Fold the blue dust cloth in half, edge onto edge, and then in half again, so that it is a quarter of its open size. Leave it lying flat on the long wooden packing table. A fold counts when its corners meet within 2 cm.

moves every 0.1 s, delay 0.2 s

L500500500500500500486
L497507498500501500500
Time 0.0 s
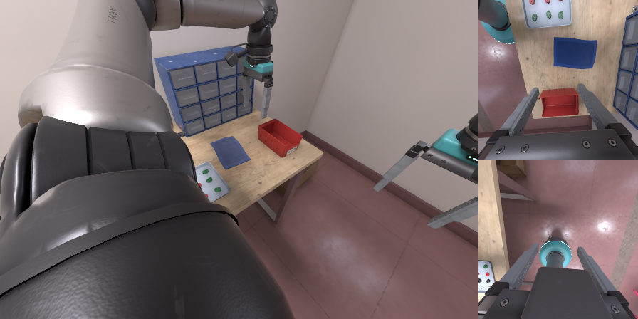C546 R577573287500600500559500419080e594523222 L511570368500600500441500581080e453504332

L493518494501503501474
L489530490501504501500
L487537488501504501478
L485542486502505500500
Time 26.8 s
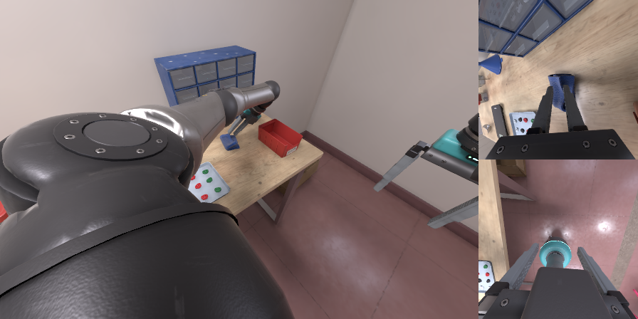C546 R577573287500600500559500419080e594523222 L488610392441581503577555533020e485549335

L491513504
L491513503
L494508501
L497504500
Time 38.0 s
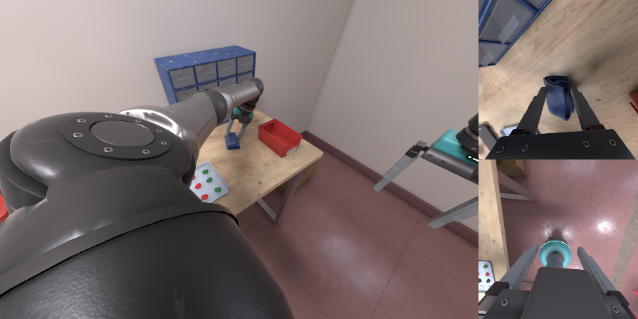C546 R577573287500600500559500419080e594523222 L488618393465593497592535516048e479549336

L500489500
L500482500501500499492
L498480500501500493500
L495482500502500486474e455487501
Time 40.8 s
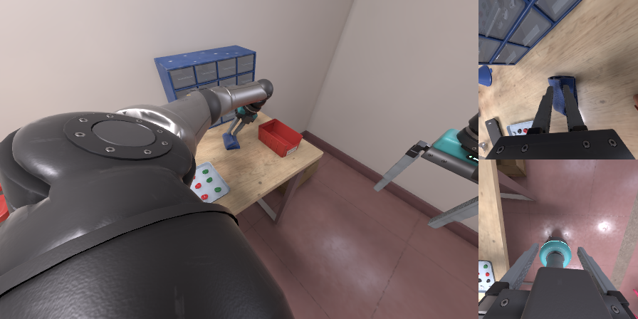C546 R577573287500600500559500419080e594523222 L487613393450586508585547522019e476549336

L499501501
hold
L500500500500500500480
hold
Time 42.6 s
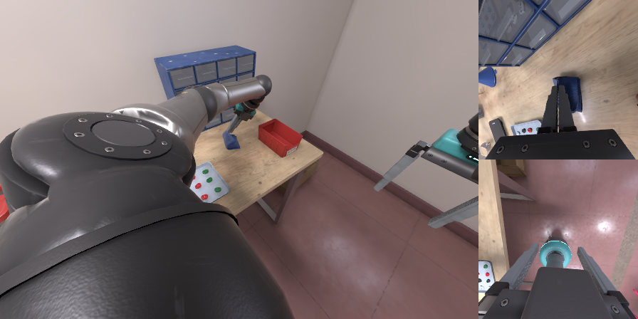C546 R577573287500600500559500419080e594523222 L486609394450586509585548521001e473548337

L509513502500502501500
L507513501499502501500
L504512501
L501510501
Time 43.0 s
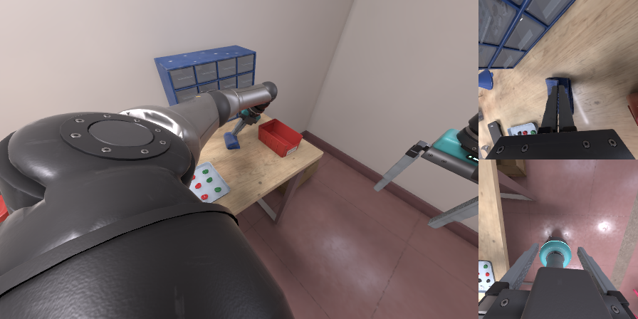C546 R577573287500600500559500419080e594523222 L490614395448585510585550518001e481550336

L500506500
hold
hold
L500500500500500500512
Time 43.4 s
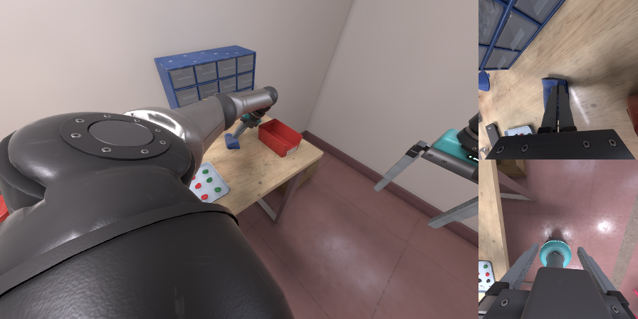C546 R577573287500600500559500419080e594523222 L491617395448585510585550517001e485551335

hold
hold
hold
L501500500
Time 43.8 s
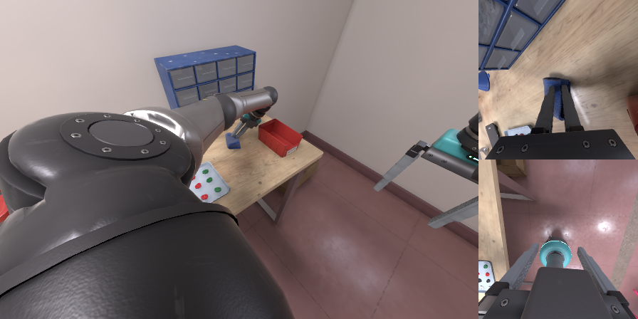C546 R577573287500600500559500419080e594523222 L491617395448585510585550517013e485551335

L504498501
L507494501
L507489501500500500503
L504486501500500499500
L500488501499499490495
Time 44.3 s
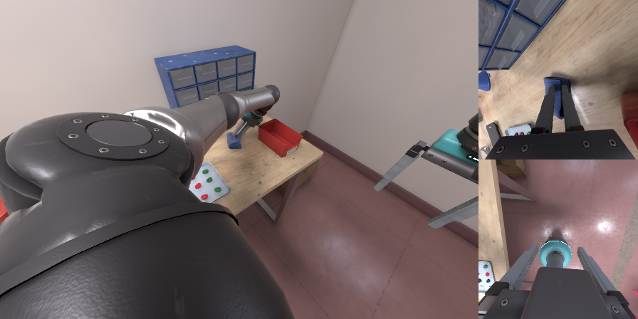C546 R577573287500600500559500419080e594523222 L493616395448585510585550517014e487551335

L496491500497498481492
L489493498497498476500
L487495497497498476500
L484496496496497475500
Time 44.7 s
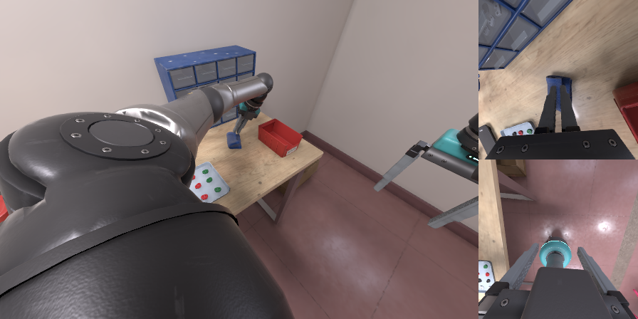C546 R577573287500600500559500419080e594523222 L492611395464593508592534518007e477548337

L485498496496497477500
L488498497498499486500
L492499498
L496500499500500499500
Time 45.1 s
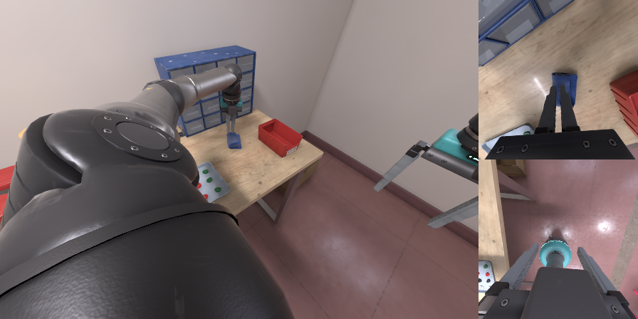C546 R577573287500600500559500419080e594523222 L486609394497600503598502521007e455544335

hold
hold
hold
L490508504500503500500
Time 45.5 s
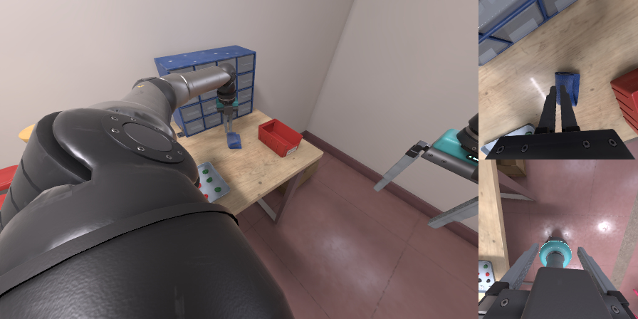C546 R577573287500600500559500419080e594523222 L485608394499600503598500520007e451543334

L482514506500505500500
L484516505500504500500
L493514501
L500511500
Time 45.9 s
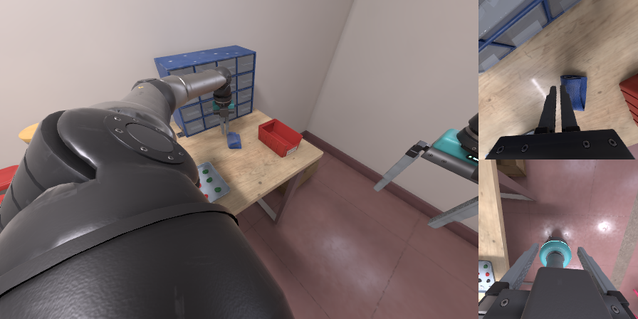C546 R577573287500600500559500419080e594523222 L480612395499600503599500516007e450543334

L504508500
L506506501
L506505501
L505505501
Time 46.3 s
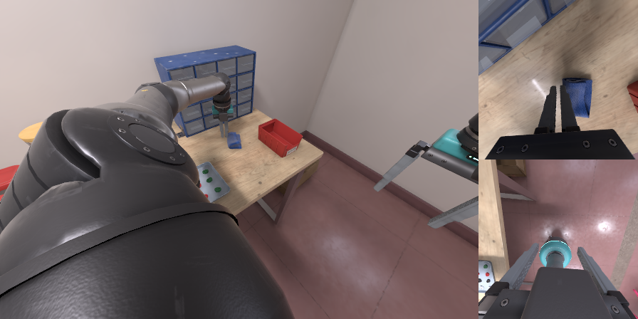C546 R577573287500600500559500419080e594523222 L480617395499600503599500515007e451545334

L504503501
hold
L501501500
hold
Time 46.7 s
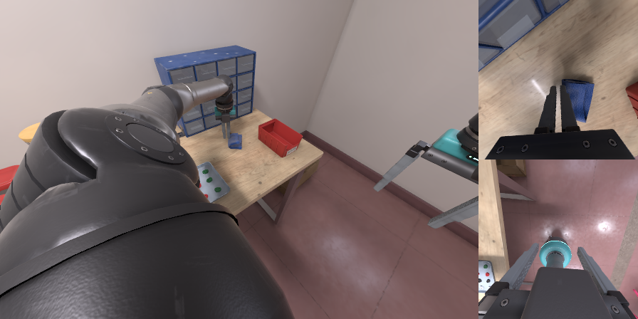C546 R577573287500600500559500419080e594523222 L482618396499600504599500515007e454547334

hold
L502501500
L503501500
L504502500
L503502500
L503502500
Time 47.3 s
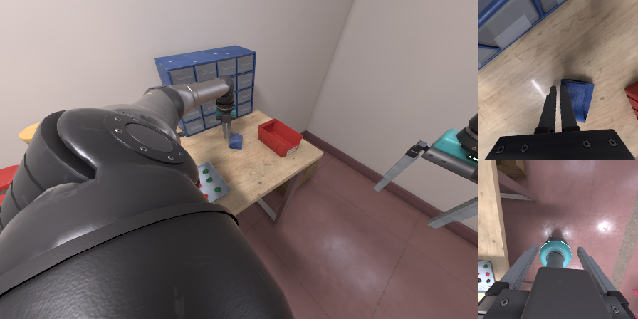C546 R577573287500600500559500419080e594523222 L483619396499600504599500515007e454547334

L503503500
L503503500
L503503500
L502504500
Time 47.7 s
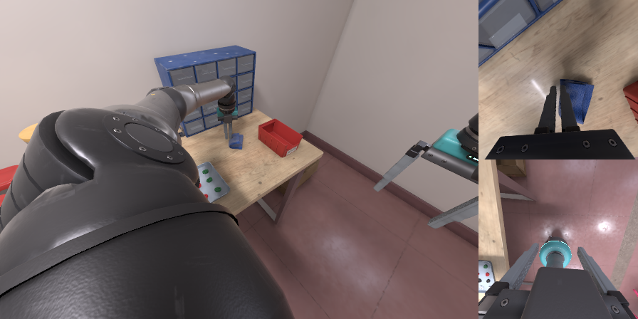C546 R577573287500600500559500419080e594523222 L484619396499600504599500515007e455548334

hold
hold
L501500500
L502495500
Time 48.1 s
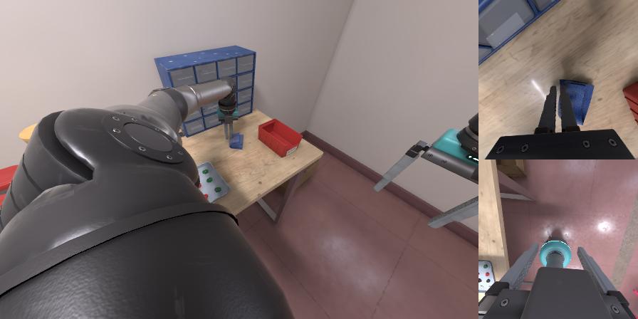C546 R577573287500600500559500419080e594523222 L485620396499600504599500516007e456548334

L503488500
L503483500499501500500
L505481501500504500500
L509482501500507500500
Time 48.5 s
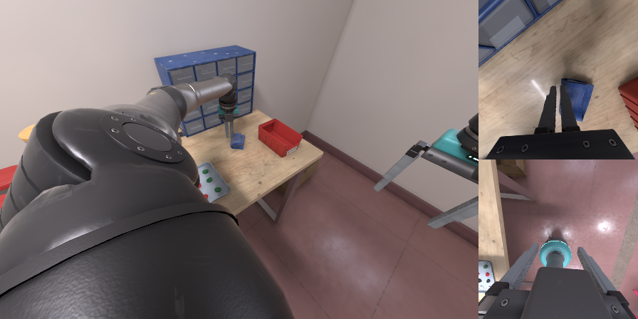C546 R577573287500600500559500419080e594523222 L485616396499600503599500515007e456547334

L511485501
L511491501
L507496500
hold
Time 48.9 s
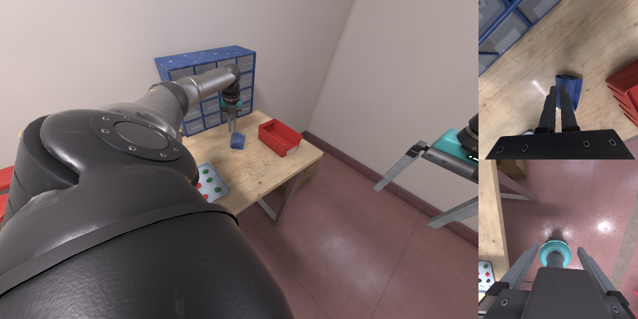C546 R577573287500600500559500419080e594523222 L489609396500600503600500509007e457545335

hold
hold
L501490498500500500527
L503479494500500500540
L507472487500500500540e487486499
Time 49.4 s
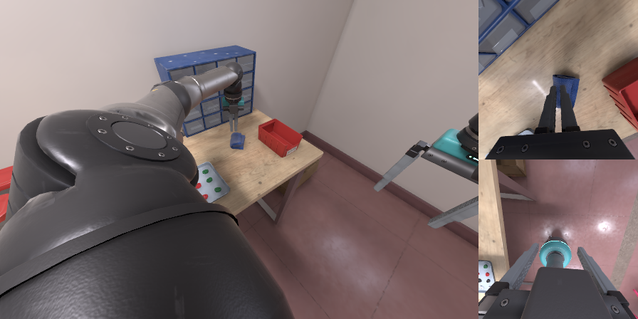C546 R577573287500600500559500419080e594523222 L490609396499600503600500509007e458545336

L511471481500500500540
L513473475500500500533
L515477473
L513483477
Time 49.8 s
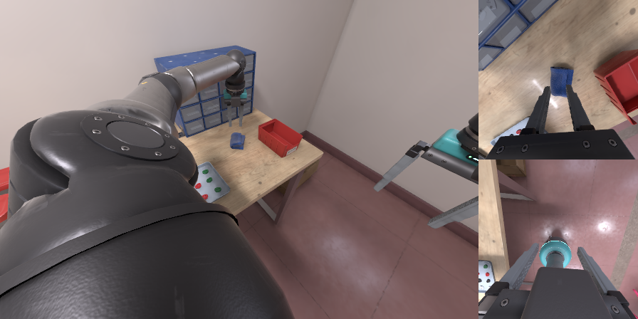C546 R577573287500600500559500419080e594523222 L493598391499600503600500509036e453541335

L509489485
L504495492
L501498497
L500500500
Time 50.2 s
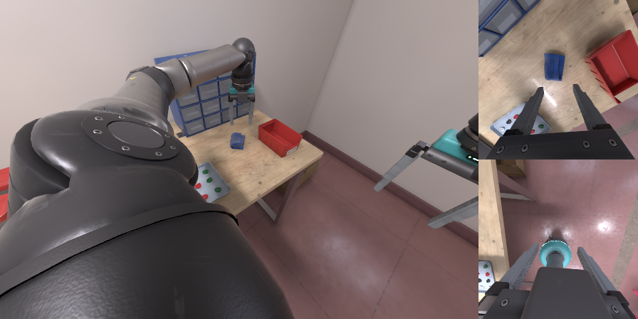C546 R577573287500600500559500419080e594523222 L499590381499600503600500509060e450538335

hold
hold
hold
L499509508500503500508
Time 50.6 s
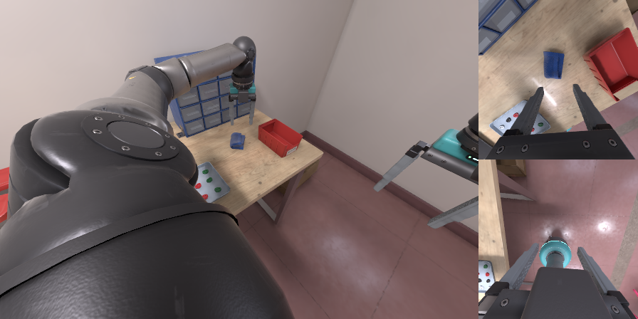C546 R577573287500600500559500419080e594523222 L499590381499600503600500509060e450538334

L497519516499507500516
L496528521498508500500
L496532523498508500500
L496535522498508500500
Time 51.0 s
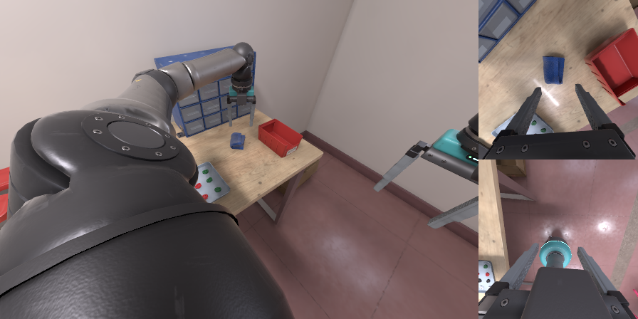C546 R577573287500600500559500419080e594523222 L498595385500600502600500502074e452539335

L496536519499507500500
L497530513500504500500
L499522507
L500511503
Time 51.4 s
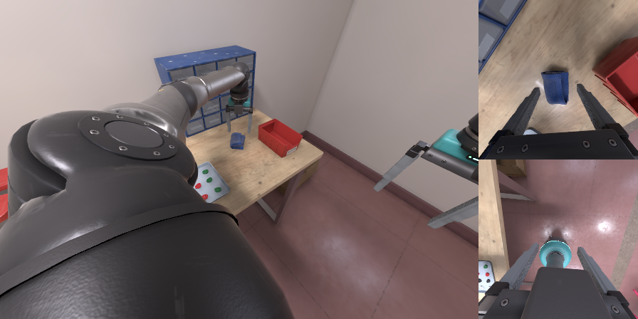C546 R577573287500600500559500419080e594523222 L496610394500600499600500492076e462546336

hold
hold
hold
L499506500
L497513500
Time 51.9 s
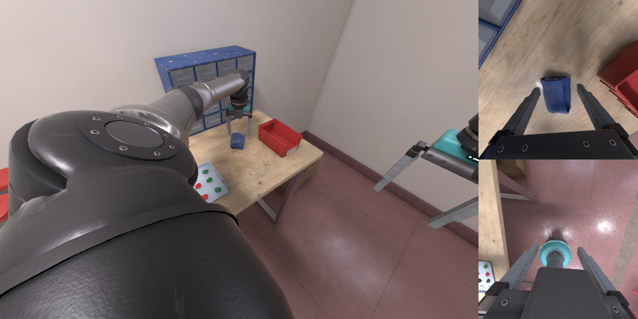C546 R577573287500600500559500419080e594523222 L496615395500600499600500491076e465548336

L498515500
L500513500
L501509500
L500505500
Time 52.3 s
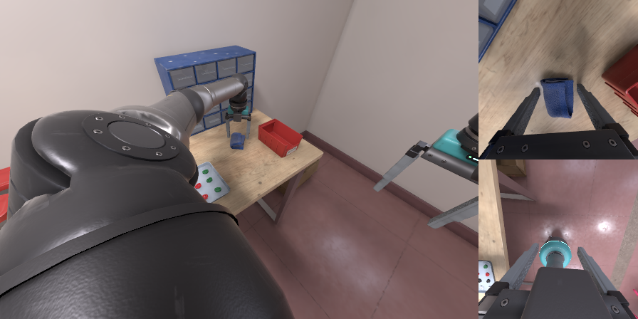C546 R577573287500600500559500419080e594523222 L495619395500600500600500491076e466549336

L499502500
hold
hold
L500500500500500500492
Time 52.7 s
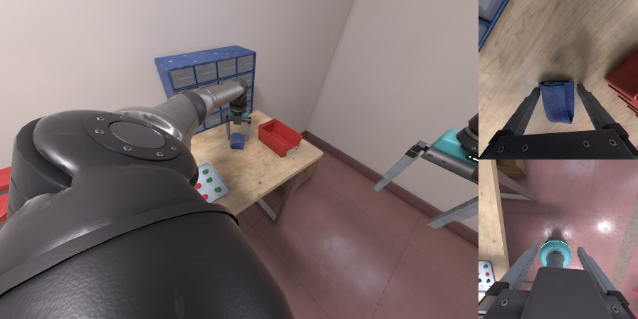C546 R577573287500600500559500419080e594523222 L495621395500600500600500491076e467550336

hold
hold
hold
L500500500500500500493
